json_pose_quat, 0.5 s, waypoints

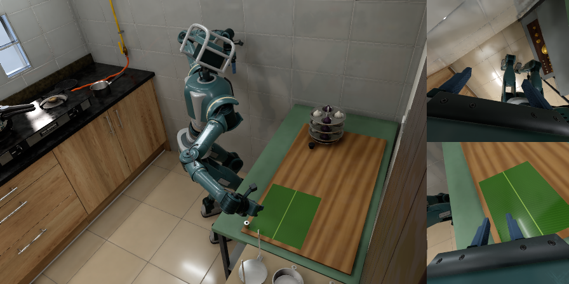R 31 -649 97, 61 37 -70, 52 -86 0, 35. L 251 299 266, 0 0 -100, 0 -100 0, 110. Base. Camera -265 -1489 1143, 14 78 -61, 95 -27 -12
{"right": {"position": [0.031, -0.649, 0.097], "rotation": [0.102, -0.889, -0.247, -0.372], "gripper": 0.035}, "left": {"position": [0.251, 0.299, 0.266], "rotation": [0.000, 1.000, 0.000, 0.000], "gripper": 0.110}, "base": [0.000, 0.000, 0.000]}

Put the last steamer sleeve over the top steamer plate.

{"right": {"position": [-0.025, -0.674, 0.078], "rotation": [0.090, -0.899, -0.217, -0.370]}, "left": {"position": [0.251, 0.299, 0.267]}}
